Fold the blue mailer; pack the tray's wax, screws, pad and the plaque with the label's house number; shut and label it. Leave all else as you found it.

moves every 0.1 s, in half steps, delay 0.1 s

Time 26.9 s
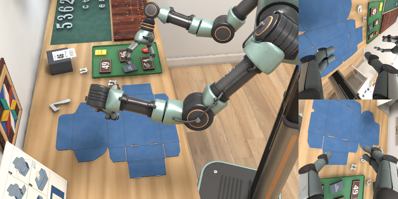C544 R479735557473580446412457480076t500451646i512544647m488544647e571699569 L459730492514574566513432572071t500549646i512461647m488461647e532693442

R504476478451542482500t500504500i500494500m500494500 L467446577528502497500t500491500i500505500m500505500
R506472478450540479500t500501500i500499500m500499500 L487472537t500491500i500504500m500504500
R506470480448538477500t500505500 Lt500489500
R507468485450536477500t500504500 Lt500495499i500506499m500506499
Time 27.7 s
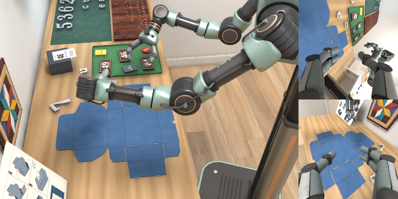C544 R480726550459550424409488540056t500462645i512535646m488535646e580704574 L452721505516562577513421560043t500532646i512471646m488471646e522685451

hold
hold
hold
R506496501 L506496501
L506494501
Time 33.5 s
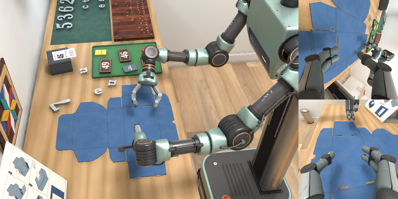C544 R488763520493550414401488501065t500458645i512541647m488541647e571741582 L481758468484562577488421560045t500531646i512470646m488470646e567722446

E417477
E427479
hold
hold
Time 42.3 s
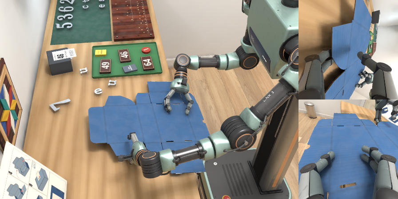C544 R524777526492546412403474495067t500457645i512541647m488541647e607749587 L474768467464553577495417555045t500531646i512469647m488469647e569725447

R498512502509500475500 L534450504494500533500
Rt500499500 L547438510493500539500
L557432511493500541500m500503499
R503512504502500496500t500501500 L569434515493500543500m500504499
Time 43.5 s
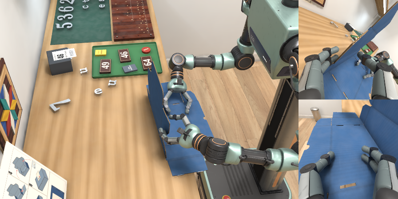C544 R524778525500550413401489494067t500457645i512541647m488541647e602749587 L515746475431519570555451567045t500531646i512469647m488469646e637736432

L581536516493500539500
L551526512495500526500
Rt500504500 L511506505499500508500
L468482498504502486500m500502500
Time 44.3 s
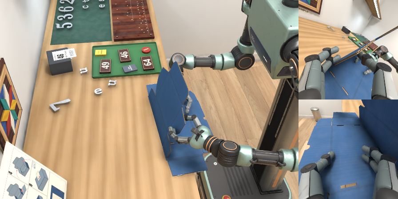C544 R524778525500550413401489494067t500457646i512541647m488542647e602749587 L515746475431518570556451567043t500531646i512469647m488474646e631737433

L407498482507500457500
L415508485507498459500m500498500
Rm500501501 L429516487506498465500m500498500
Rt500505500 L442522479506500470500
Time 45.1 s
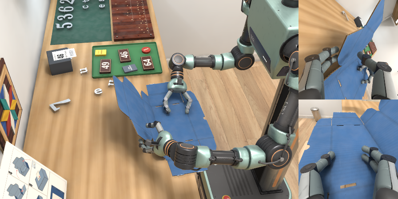C544 R524778525500550413401489494067t500457645i512541647m488542646e602749586 L489750464445539573529426561044t500531646i512469647m488470646e599737436

Rt500505500m500500501 L534556466494512483500t500498500i500503500
Rt500505500 L542574489495516479500t500496499m500503500
L541576497495516477500t500500501m500501500
L526546501496510485500
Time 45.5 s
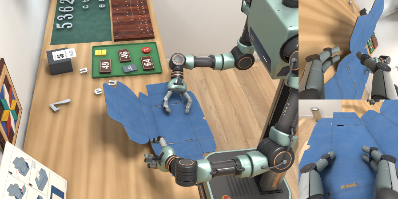C544 R524778525500550413401489494066t500458645i512541647m488542647e602749587 L496761455455547576525425561040t500529645i512472646m488472646e599734432

Rm500498501 L510518501t500501500
hold
Rm500498500
Rm500497500
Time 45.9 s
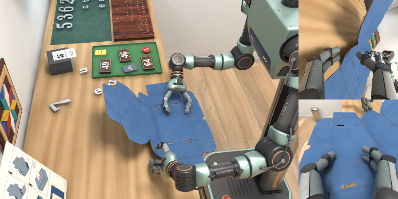C544 R523778525500550413401488494066t500458645i512541647m488543647e602749587 L499767455461551577522424561039t500529645i512472647m488472646e598735433

hold
Rm500496500
L498500502
hold
Rm500495500 L498498502
Rt500504500 L500498502
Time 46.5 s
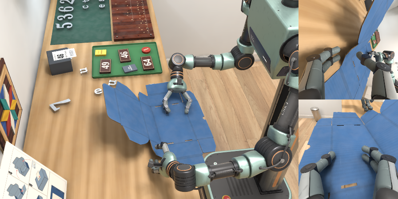C544 R523778525500550413401489494066t500458645i512541647m488543647e602749587 L499767455461551577522424561039t500529645i512472647m488472646e598735433

hold
Rm500494500 L503508506
L508524515
Rt500503500 L508530533500498500500
L499520558
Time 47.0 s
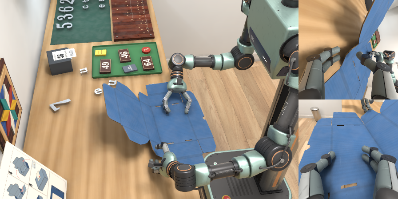C544 R523778525500550413401489493066t500458645i512541647m488543647e602749587 L500769456461551577522424561039t500529645i512472647m488472646e598735434

Rm500493500 L498496564
L517472542502498500500
L535456523504496500500
Rm500493500 L541452523506496501500
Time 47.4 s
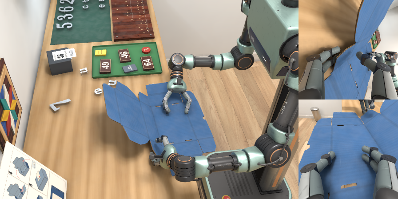C544 R523778525500550413401489493067t500458646i512541647m488542647e602749587 L502768467460550577521424561040t500529645i512472647m488472646e604739438

Rt500504500 L532456538506496501500m500501500
L520462551506496501500
L509472560504494500500m500503500
Rm500492500 L500484566504494500500
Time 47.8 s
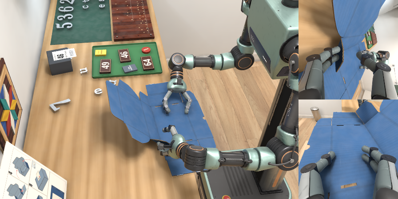C544 R523778525500550413401489494066t500458646i512541647m488542647e602749587 L507761473457547577520422559041t500529645i512472647m488470647e610741439

L488496565506496501500m500504500
L476508562506496501500m500504500
L469522555504494500500m500501500
Rm500491500 L462532546502494500500
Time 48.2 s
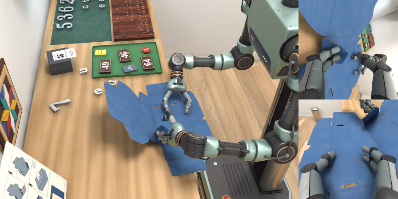C544 R523778525500550413401489494066t500458646i512541647m488542647e602749587 L505760486454545577518420557040t500529645i512472647m488473647e609745450

L468530530502496500500m500499500
Rm500491499 L482518516
L502498496
Rm500491499 L521476478498502500500
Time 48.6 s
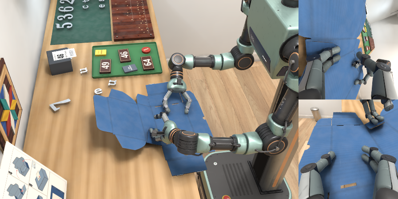C544 R523778525500550413401489494067t500457646i512541647m488542647e602749586 L498765493452543576517419556039t500529645i512473647m488473647e605746459

L531466464496504500500i500499500
Rt500505499 L532470452496506500500
L525480443494506499500
Rm500490499 L518492438494506499500
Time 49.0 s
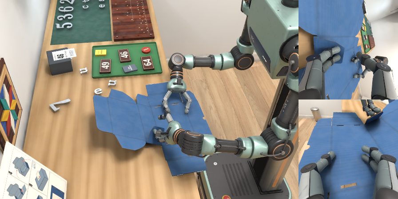C544 R523778525500550413401489493067t500458646i512541647m488542647e602749587 L503760486454545576518420558039t500529645i512472647m488473647e609745451

L512496439494504499500
L511496447
Rt500505500 L511492459498502500500
Rm500490499 L508494481
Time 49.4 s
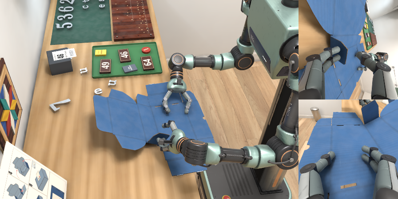C544 R523778525500550413401488494067t500457645i512541647m488542646e602749587 L507759474456548576519422560040t500529645i512472647m488472647e610741439

hold
hold
Rm500489499
R504508502t500503500i500497500m500491500 L504500500
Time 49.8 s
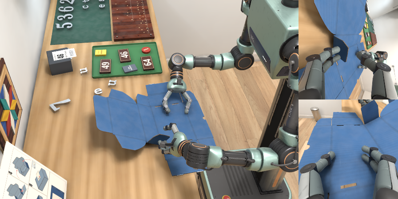C544 R523778525500550413401489494067t500457645i512541647m488542646e602749587 L508758471457548576519422560040t500529645i512472647m488472647e611739436

R504484502t500501500i500488500m500487500 L541506497502490496500
R500458502502500496500 L585512494507482491500
R473456493503496506500t500499500i500488500m500488500 L620514495512476487500
R442480483508490517500i500488500m500488500 L624512495513476490500
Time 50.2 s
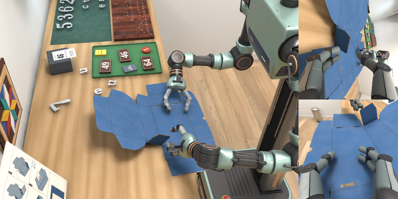C544 R522773526501551414401490493055t500459645i512531647m488531647e602749586 L518760470453548574511420559040t500529645i512472647m488472647e622737431

R418502476509488521500t500501500i500495500m500495500 L615520516513476490500
R414506477509488521500t500511499i500495498m500496499 L602526539515478490500
R441504487508492515500t500503500i500497500m500498500 L600530557515478490500
R480500498503496508500t500509500i500495500m500495500 L597528560515478490500
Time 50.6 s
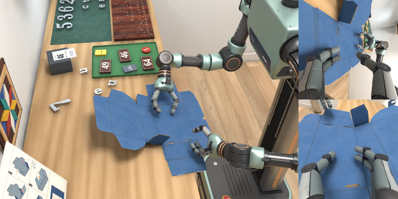C544 R507773521500556417404476484043t500463645i512523646m488523646e587746581 L541765475444545570495414551040t500529645i512472647m488472647e648724421

Rt500511501 L584524571515480492500
L567522581515480492500
Rt500512500i500498500 L549524589515482492500
Rt500505498i500494499m500495499 L543524592517482492500
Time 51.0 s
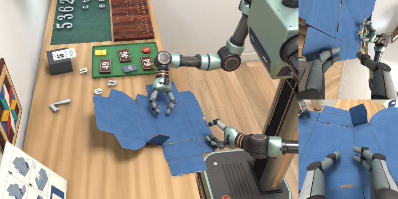C544 R506773520500557418405474483027t500475646i512519647m488519646e585746580 L557770492435540565482409538040t500529645i512472647m488472647e671726448

R498504502t500503500i500499500m500499500 L535532591517482492500
R500512502t500504499i500497499m500497499 L518546585517482492500
R502520500t500510497i500494498m500494498 L503546571517486494500
R502522500t500500501i500501500m500501500 L497526538
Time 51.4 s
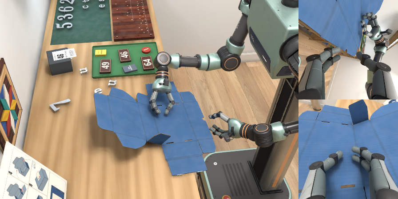C544 R506775521500556417405475483020t500479645i512516646m488517646e584746580 L561778507429537561474407526039t500529645i512472646m488472647e676726479

R500522500t500499501i500503501m500503501 L499508510
R500522498 L500500498500500500500
R502520498
R502522500t500497502
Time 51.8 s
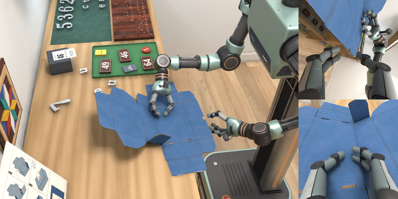C544 R506778521500556417405474483017t500483644i512517646m488518646e584746581 L561779510429535560473406523039t500529645i512472646m488472647e674727488

hold
Rt500495503
Rt500494503m500500501
Rt500493503
Rt500492503
Rt500492503 L494500497
Rt500491503 L495500495
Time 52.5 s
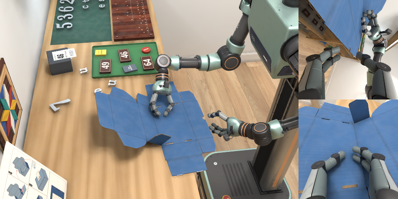C544 R506778521500555417405474483017t500484644i512518647m488518646e584746581 L561779510429535560473406523039t500529645i512472646m488472647e674727488

Rt500490504
hold
Rt500489504m500501501
L496500500
Rt500488503 L482500498
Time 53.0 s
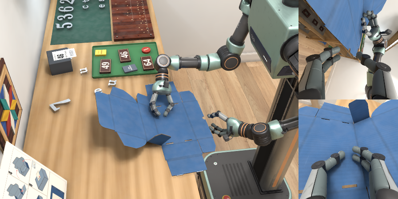C544 R506778521500555417405474483017t500483645i512518647m488518647e584746581 L561779510429535560473406523039t500529645i512472646m488472647e674727487

L467498494
Rt500487503m500502500 L455498490
Rt500487504 L453496490
Rt500487504 L465476494498500498500
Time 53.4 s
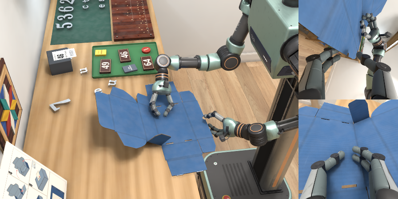C544 R506777521500555417405474483018t500482645i512518647m488517647e584746581 L556779509429535560473406523039t500529645i512472646m488472647e670730486

Rt500486504 L482452498497502496500
Rm500499500 L486438498497502496500
Rt500486504m500499500 L476436497497504496500i500503500
L461440493497506496500i500508499
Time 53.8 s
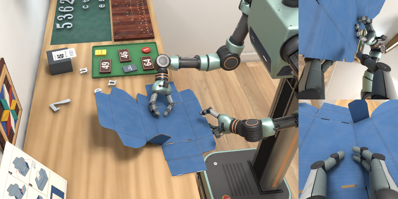C544 R506777521500555417405474483019t500482645i512518647m488519647e584746581 L551772508430538561471408525044t500529645i512466648m488470647e667732487

Rt500485504 L447448489497508496500i500512498m500503499
L435462488496512498500i500515498
R504524500504500499500t500483505 L427474489494516497500i500518497
L425490491494516497500i500520497
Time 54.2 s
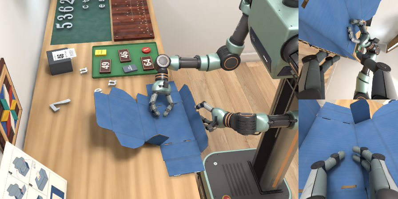C544 R505778520499555417405474484017t500484644i512518647m488519647e584745581 L541762506437543564469410530045t500529645i512461648m488472646e654741480

Rt500482505 L429504491494514499500i500521496
L448510494496510500500i500515497m500499500
Rt500481504 L478506495
L520498488502496502500i500502500
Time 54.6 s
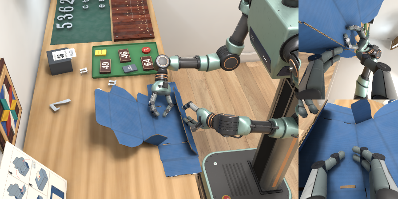C544 R505778520499555417405474484018t500483645i512518647m488518647e584745581 L530762505443546568470411535034t500529645i512482644m488472646e641746475

L553490478503490504500i500497501
L569494464503488504500i500493502
L566502454505488505500i500491503
Rt500481504 L559510445505488505500i500490503
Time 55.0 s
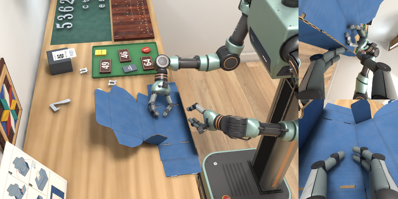C544 R505778520499555417405474484018t500483645i512518647m488518647e584745581 L538761501438544565470410532035t500529645i512483644m488472646e653742467

L552516440503490504500i500491502
L544520441500496502500
Rt500480504 L533524446496504498500i500498500
L520524456491512493500
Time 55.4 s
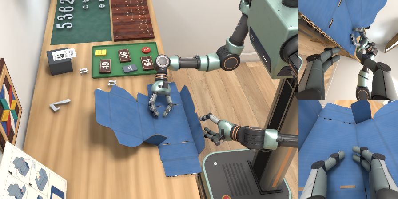C544 R505778520499555417405474484018t500483645i512518647m488518647e584745581 L550764489434541562470409528040t500529645i512472647m488472646e666727442

L509524463485522488500
L504524468485526488500
L502524470485528488500
L502516480491520491500
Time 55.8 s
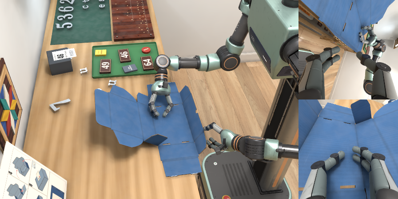C544 R505777520499555417405474484019t500482645i512518647m488518647e584745581 L553769480445551567468414539040t500529645i512472647m488472646e659719424

hold
Rt500480504 L500500498498502498500
L500500500
L498500500
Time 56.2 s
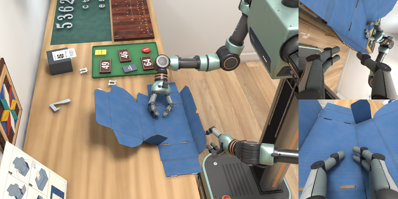C544 R505778520499555417405474484019t500482645i512518647m488518647e584745581 L553771478454556569469417546040t500529645i512472647m488472646e655719420

L485496492500504500500
L468490478500512500500
L453480474500516500500
L446474481500518500500t500498500
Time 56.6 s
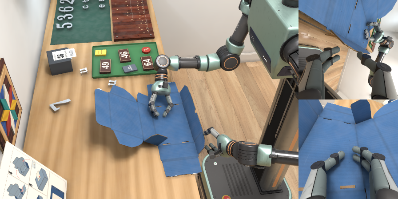C544 R505778520499555417405474484019t500482644i512518647m488518647e584745581 L551770476456555571471417547042t500531645i512472647m488472646e652719419

L442468497500518500500
L444464513502520500500
Rt500480504 L448468530502520502500
L454472543502520502500i500502500
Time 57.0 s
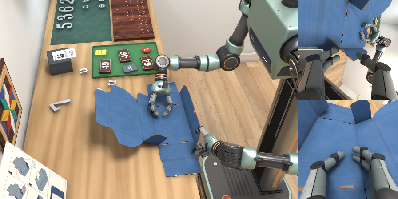C544 R505777520499555417405474484019t500482644i512518647m488518647e584745581 L540765474466555576477416550041t500529645i512470647m488472646e639728422

L467480554500520500500
L478486562500520500500i500503500
Rt500480504 L492496565502518500500
L504504565502516500500i500501500m500502500
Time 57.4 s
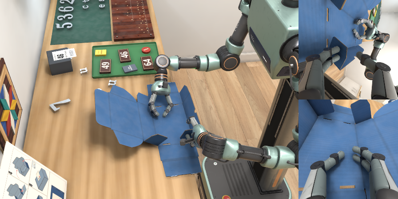C544 R505777520499555417405474484019t500482644i512518647m488518647e584745581 L532760486478554581486416552040t500529645i512472647m488470646e623742441

L518514563502514500500
L527520556502514500500i500499500m500502500
L524516537502510500500
L510508515500504500500
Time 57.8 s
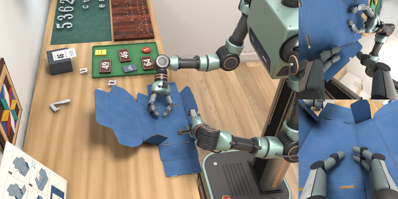C544 R505777520499555417405474484019t500482644i512518647m488518647e584745581 L535763496486553584491415552039t500529645i512473647m488472646e622746452

L493492477498494500500m500501501
L481478443498484500500
L486476418498478500500
L501488413498476500500
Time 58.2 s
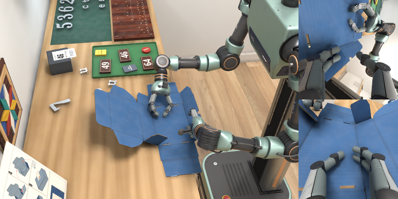C544 R505777520499555417405474484019t500482644i512518647m488518647e584745581 L534761491481553583488415552039t500529645i512472647m488473647e624743442

Rt500481504 L511492425498480500500m500499500
L515492441500488500500
L510494467500494500500
hold
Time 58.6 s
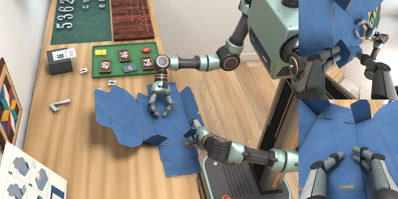C544 R505778520499555417405474484019t500482644i512518647m488519647e584745581 L536760477473554579482416551039t500529645i512472647m488473647e631734427

hold
L500498502
Rt500481505
L502500498500498500500t500498500i500503500m500504499
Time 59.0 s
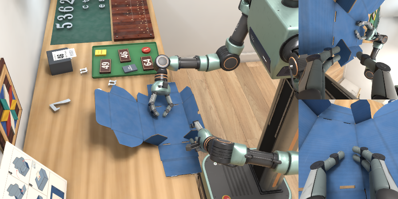C544 R505778520499555417405474484019t500482644i512518647m488519647e584745581 L536759476472554579481416551039t500529645i512472647m488472647e632732425

R511520505m500500499 L519510474504486499500m500503499
L541520445511468495500t500499500i500501500m500502500
R512518503 L556534426517458494500t500497499i500503499m500502499
L554544424519458494500t500490497i500508498m500508498
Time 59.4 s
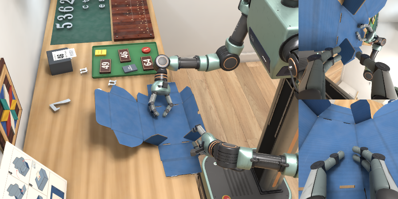C544 R505777520499555417405474484019t500482645i512518647m488518646e584745581 L541762468462551577473414544035t500527645i512474647m488475647e643715411

Rm500500501 L548552423521458495500t500498500i500502500m500502500
Rt500481504 L544554425525460495500t500494499i500505499m500505499
L539558432527460497500t500503502i500498501m500498501
L524568451528462499500
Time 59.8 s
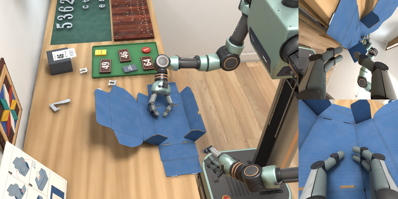C544 R505777520499556417405474484019t500482645i512518647m488519647e584745581 L550771454445543572461411523026t500522644i512478646m488479646e648703406

L510580471532464500500i500498501
L498596488536466500500
L488596501536472500500
L476558511522484501500
